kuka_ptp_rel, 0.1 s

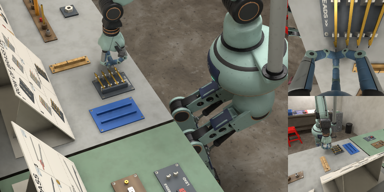R joints -5 22 107 -2 40 21, 448 40 819, 0 -1 -100, 97 -25 0, 0, tips 0 -7 133, 6 3 133, -6 3 134. Torso joints 174. Camera 615 1378 2005, -15 -69 -71, -98 18 4

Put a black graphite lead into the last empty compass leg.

; hold
